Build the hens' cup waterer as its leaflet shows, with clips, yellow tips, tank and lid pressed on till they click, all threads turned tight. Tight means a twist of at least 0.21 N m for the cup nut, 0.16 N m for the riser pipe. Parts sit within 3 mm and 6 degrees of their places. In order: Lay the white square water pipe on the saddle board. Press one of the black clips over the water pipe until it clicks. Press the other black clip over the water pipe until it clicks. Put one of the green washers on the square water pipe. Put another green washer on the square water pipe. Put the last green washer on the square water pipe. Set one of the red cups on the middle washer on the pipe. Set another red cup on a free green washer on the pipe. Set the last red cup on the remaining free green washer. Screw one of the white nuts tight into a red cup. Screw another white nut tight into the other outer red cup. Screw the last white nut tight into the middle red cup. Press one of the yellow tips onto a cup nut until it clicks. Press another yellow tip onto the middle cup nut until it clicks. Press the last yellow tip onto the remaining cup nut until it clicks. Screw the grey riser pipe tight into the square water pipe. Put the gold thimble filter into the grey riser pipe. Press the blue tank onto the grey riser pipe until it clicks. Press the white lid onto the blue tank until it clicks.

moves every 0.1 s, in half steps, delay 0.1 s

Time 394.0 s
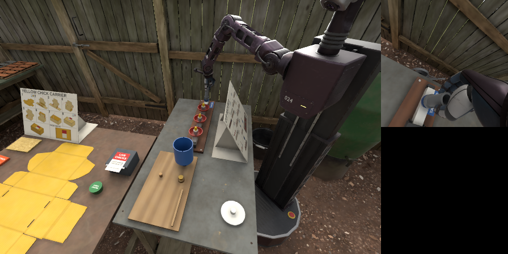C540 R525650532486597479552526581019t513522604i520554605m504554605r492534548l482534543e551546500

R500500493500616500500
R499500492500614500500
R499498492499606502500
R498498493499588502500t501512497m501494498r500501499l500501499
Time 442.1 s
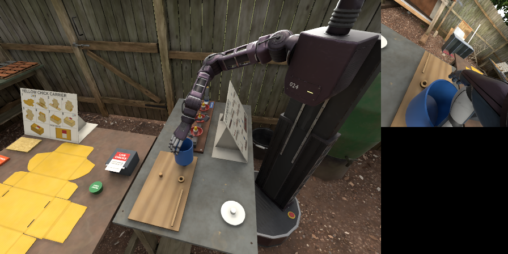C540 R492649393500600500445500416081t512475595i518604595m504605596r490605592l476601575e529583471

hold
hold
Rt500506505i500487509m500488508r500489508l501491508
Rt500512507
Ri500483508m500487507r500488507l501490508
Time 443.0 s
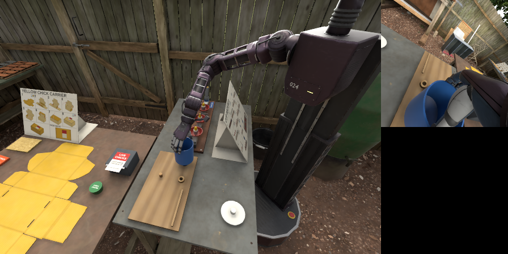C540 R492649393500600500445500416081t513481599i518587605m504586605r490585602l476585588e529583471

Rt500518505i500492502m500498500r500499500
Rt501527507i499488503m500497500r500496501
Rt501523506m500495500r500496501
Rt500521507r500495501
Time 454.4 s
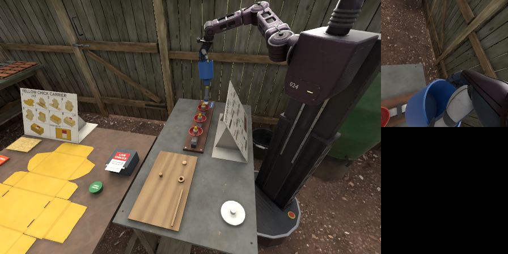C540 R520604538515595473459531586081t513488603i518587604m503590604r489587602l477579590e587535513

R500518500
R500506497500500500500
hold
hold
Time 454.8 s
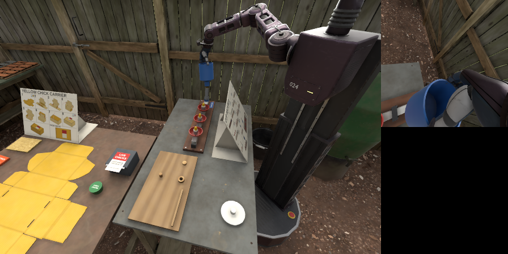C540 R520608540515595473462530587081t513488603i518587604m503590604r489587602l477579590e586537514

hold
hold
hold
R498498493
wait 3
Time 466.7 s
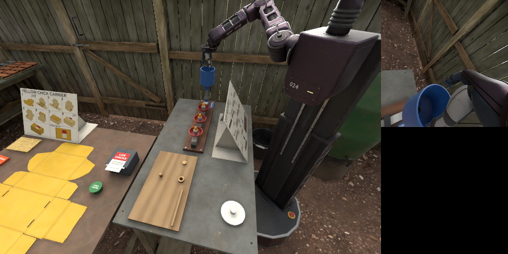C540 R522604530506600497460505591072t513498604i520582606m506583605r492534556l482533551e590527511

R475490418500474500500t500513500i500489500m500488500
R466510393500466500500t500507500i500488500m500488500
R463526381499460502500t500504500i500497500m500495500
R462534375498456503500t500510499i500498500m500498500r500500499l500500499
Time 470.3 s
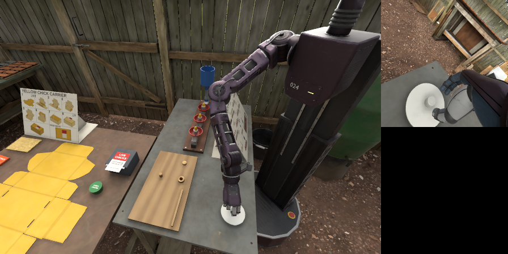C540 R543674332500600501504501400035t513515604i520563605m506563605r492534556l482533550e530590409

R503512500500498500500
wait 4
R503500500
R503500502
R505500504
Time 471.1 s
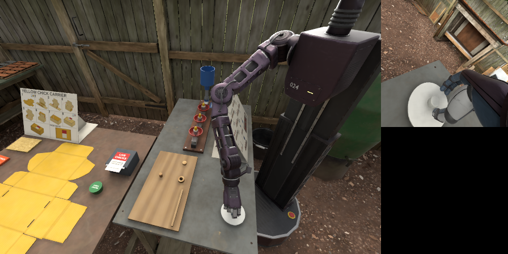C540 R543676332500600501506501400035t513515604i520563605m506563605r492534556l482533550e532591407

hold
hold
hold
R504518498
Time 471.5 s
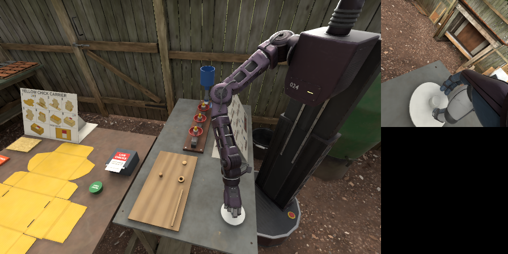C540 R543676333500600501506501400035t513515604i520563605m506563605r492534556l482533550e532591407

R506532495499500502500
R506532495
R504520498
R501510498
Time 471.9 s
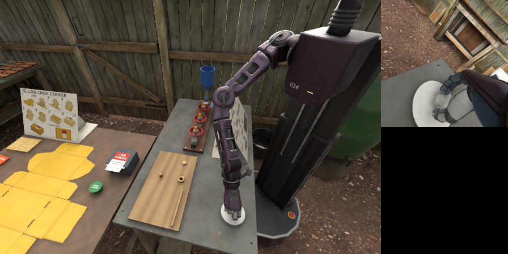C540 R544681332500600500506500400035t513515604i520563605m506563605r492534556l482533550e535595406

hold
hold
hold
Rt500511500i500488500m500488500
R502500501
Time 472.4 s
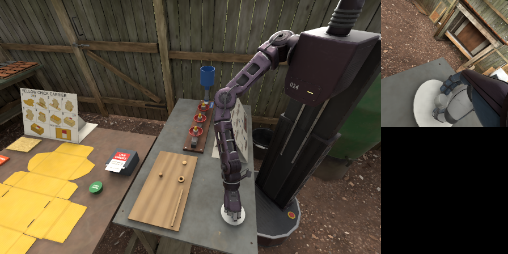C540 R544683332500600500506500400035t513515604i520563605m506563605r492534556l482533550e536595405

Rt500511501i500488500m500489500
Rt500503500
Rt500502499i499497499m499498499r500500499
Rt501510496i499495498m499495497r500500498l501500499
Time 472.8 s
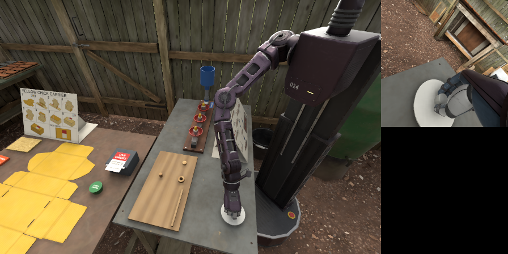C540 R544682332500600500506500400017t513523605i521552606m506553606r492534556l482533550e536595405

Rt502517494i498493497m499492496r500500497l501500498
Rt502518494i499492497
Ri498490497m500491497r500500498l501500498
Rr500500498l501500498
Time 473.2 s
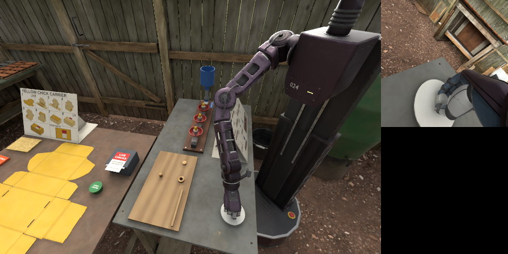C540 R544683332500600500506500400014t513525604i520552605m505552605r492534553l482533548e536595405

Rr500500498
Rt501518494i499491497m500491496r500500498l500500498
hold
R503496500r500500498l500500498
R503486500e500484497
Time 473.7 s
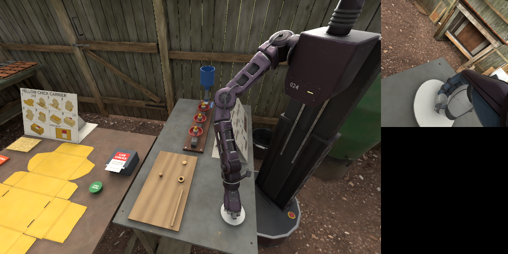C540 R544683332500600500506500400014t513524604i520551606m505552605r492533551l482533545e536595405

R501470498e500468497
R501454498r500501498l500501499e497456500
R503446500e494454505
R502450501e496456505
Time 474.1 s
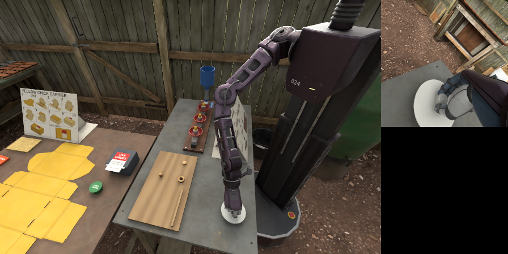C540 R544677332500600500506500400014t512524604i520551606m506552605r492534549l482533544e536590405

R502454501e499456502
R502456501e500456500
R503456500e500456500
R503456500e500456500
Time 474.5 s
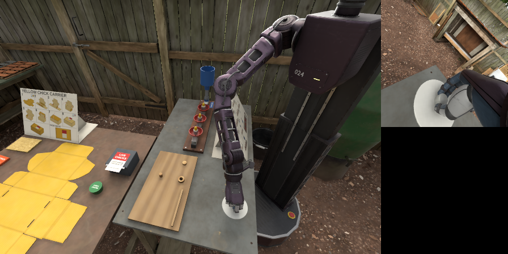C540 R544667332500600500506500400014t512524604i520551606m506552605r492534548l482534543e535581406

R503456500e500456500
R501458498e501458498
R501460498e501460498
R503468500e505464496
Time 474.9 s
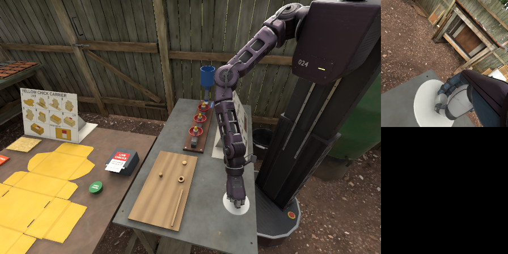C540 R544658332500600500506500400014t512524604i520551606m506552605r492534548l482534543e535572406

R502482501e506476495
Rt502518494r499501499l500501499
hold
hold
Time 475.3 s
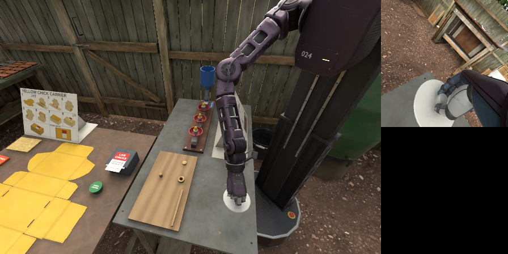C540 R544654332500600500506500400014t512524604i520551606m506552605r492534548l482534543e536567405

hold
hold
R499480512500506500500
R490462530500514500500
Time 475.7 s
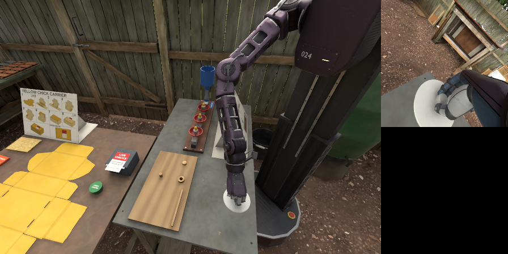C540 R544654332500600500506500400014t513524604i520551606m506552605r491535547l482535542e536567405

R472452559500522500500
R458450584500530500500
R452452602499538502500
R450456611500544503500e482494628
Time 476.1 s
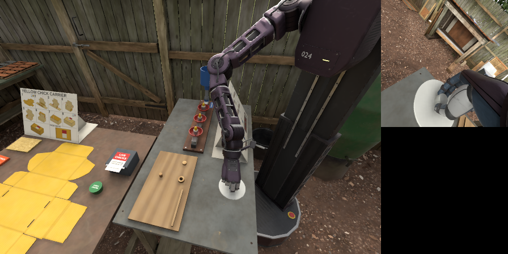C540 R539646343500600500491500400014t513524604i520551606m506552605r491535547l482535542e529567422

R451460613500546503500e492488622
R452460615500548503500e500484618
R452460617500550503500e508482617
R457462618500550503500e514476609
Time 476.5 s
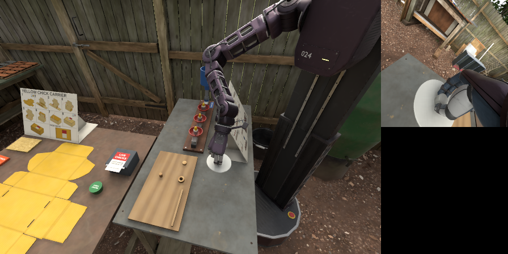C540 R528637366498600500460499408014t513524604i520551606m506552605r491535547l482535542e527565448

R460464621500550503500e518470605
R464464622499550504500e523464598
R467464621499550504500e525456592
R472464622499548504500
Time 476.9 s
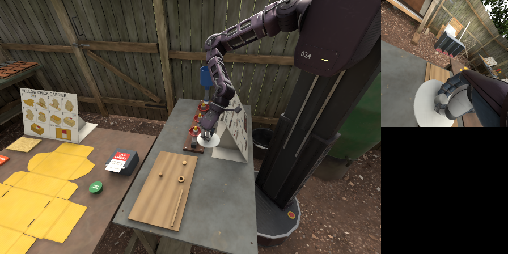C540 R518629391495600500430497428014t513524604i520551606m506552605r491535547l482535542e530559470

R474464622500548503500
R478464624500548503500
R481464627499546502500
R484466626499546502500
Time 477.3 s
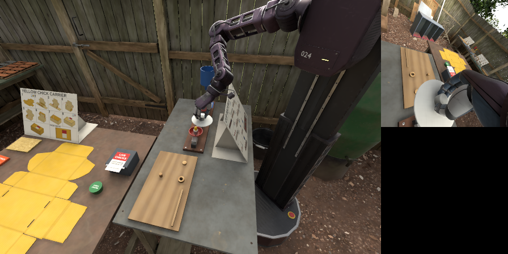C540 R512621416493600501410494456014t513524604i520551606m506552605r491535547l482535542e537548487

R489466625497546500500
R494466626497546500500
R498468627498546499500
R502468625497546498500
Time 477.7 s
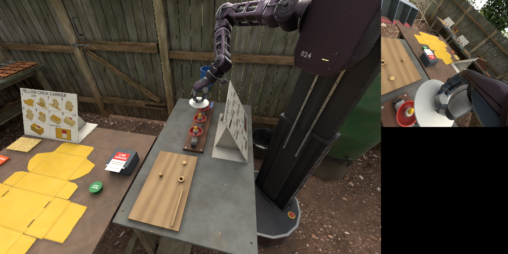C540 R509614443493600501401493488014t513524604i520551606m506552605r491535547l482535542e545532499

R505470625498548496500
R509470626498548496500e551432522
R514472627498548496500
R519472626498548496500
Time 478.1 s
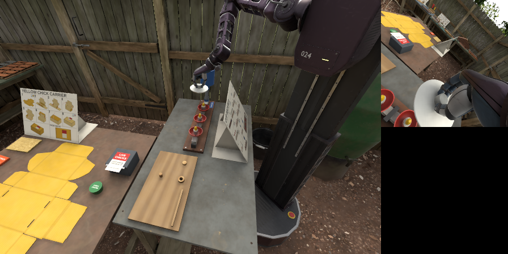C540 R510608469496600501402496521014t513524604i520551606m506552605r491535547l482535542e555516505

R525472625500548497500
R528474625500548497500
R533476624500548497500
R536478621500544497500
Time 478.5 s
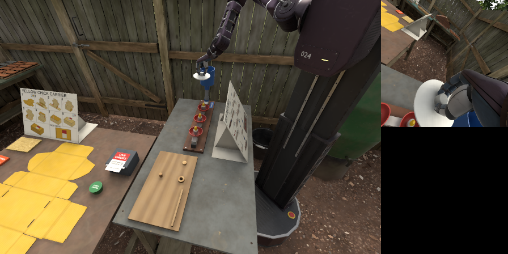C540 R515603496498600500415498553014t513524604i520551606m506552605r491535547l482535542e565504508

R539480623501542498500
R538486618501538498500
R534500600501532498500
R527514576501524498500
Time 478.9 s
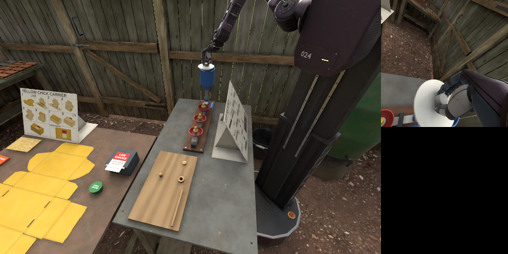C540 R522599521499600500435500576014t513524604i520551606m506552605r491535547l482535542e572497507

R514524541501516498500
R505526516503508500500
R500518500
hold
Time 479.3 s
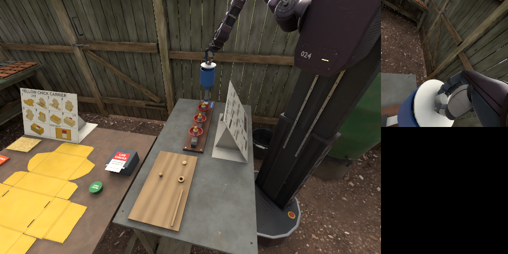C540 R526603532499600500445500583014t513524604i520551606m506552605r491535547l482535542e571500508

hold
hold
hold
hold
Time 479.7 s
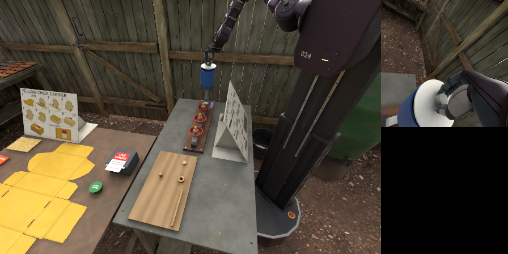C540 R526604532499600501445499583014t513524604i520551606m506552605r491535547l482535542e571501509

R498498493
hold
hold
hold
R497504498
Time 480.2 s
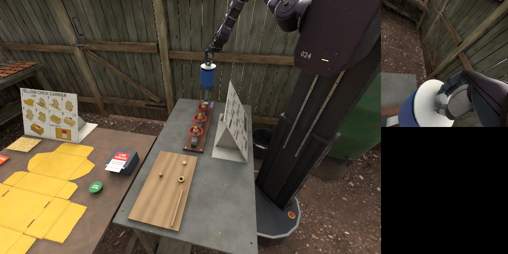C540 R526604532499600501445499583014t513524604i520551606m506552605r491535547l482535542e571501509

R495506496
R495506496
hold
hold
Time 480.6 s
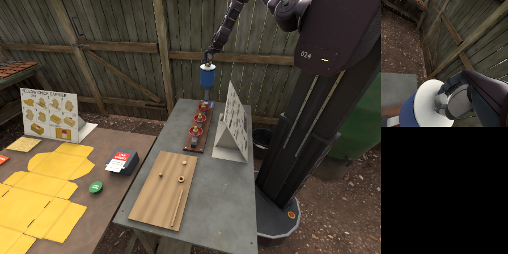C540 R525605532499600500445499583014t513524604i520551606m506552605r491535547l482535542e570502509

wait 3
R500502500
R500506500
R500508497
R501510496
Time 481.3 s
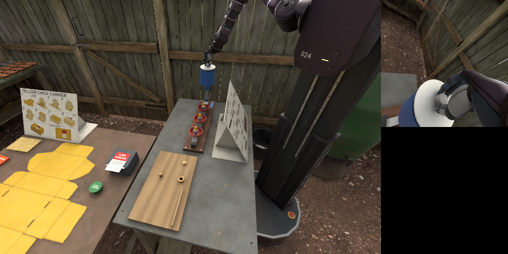C540 R525606532499600501445499583014t513524604i520551606m506552605r491535547l482535542e570503509

R501508496
hold
hold
R500498497
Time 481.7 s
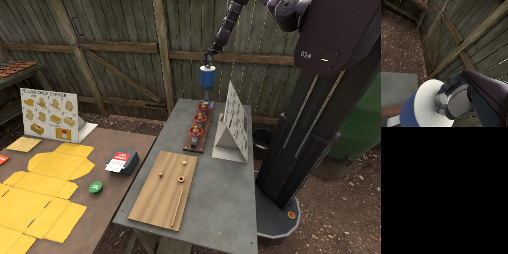C540 R525608532499600501445499583014t513524604i520551606m506552605r491535547l482535542e569504509

hold
Rt503521493i497489496m499490496r500501500
R500500497t504525490i497487495m499488494
Rt504526489
R500502497i498486494
R500506497
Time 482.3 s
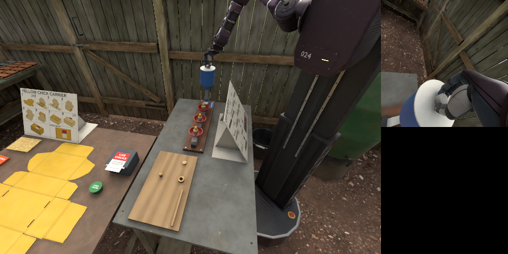C540 R525608532499600501445499583014t513525604i519551606m505551605r491536547l482535542e569505509

R500508497
R500512497
R500514497
R500518497t502525490
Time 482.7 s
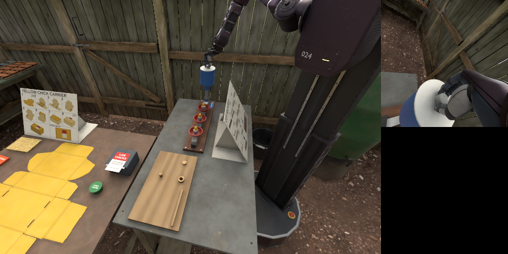C540 R525608532499600501445499583014t514525604i520551605m505551605r491536547l482535542e569505509

hold
R498500499500500500500
hold
R498502499500500500500
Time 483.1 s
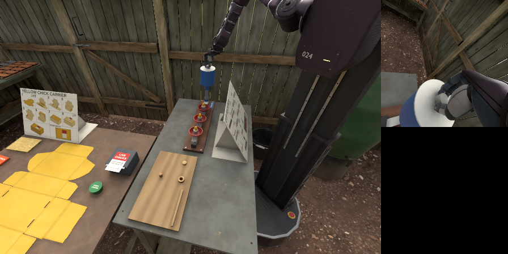C540 R525609532499600501445499583014t514525604i520551605m505551605r491536547l482535542e569506509

hold
hold
hold
R499500494498502499500t501521493i498489497m499490496
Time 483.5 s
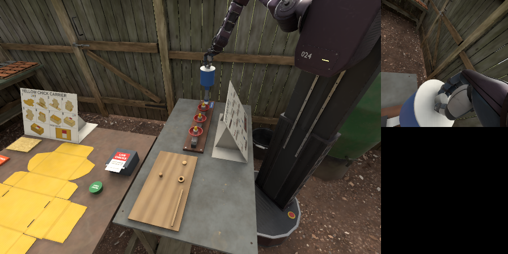C540 R525609532499600501445499583014t514525604i520551605m505551605r491536547l482535542e569505509

R499498494t500508498i499496499m500496499
R501496496500500500500t500499500i500501500m500501500
R501494496t501497500i500503500m501503500
Rt500496500i500505500m500505500
